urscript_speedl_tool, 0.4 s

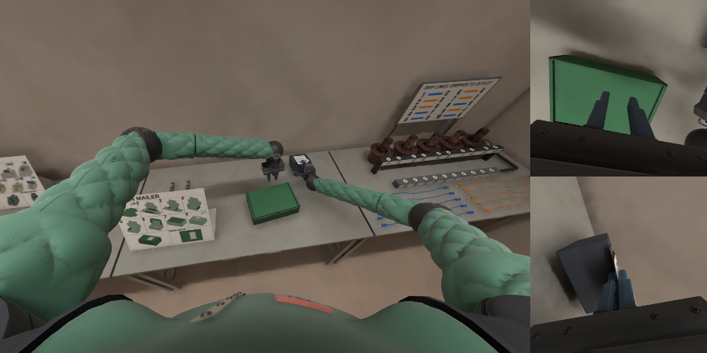R 242 827 796, -13 21 97, -3 -98 21, 4. L 38 758 608, 0 100 1, 95 0 30, 30. Base. Head 0 50. Camera 937, 0 77 63, 100 0 0

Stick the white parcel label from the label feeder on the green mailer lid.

speedl(in_tool([0.001, -0.035, -0.027, 0.00, 0.00, 0.00]), a=5) # right
rq_move(255) # right
speedl(in_tool([0.000, 0.000, 0.000, 0.00, 0.00, 0.00]), a=5) # left
rq_move(186) # left
set_base([0.000, 0.000, 0.000])
set_head([0.00, 0.00])
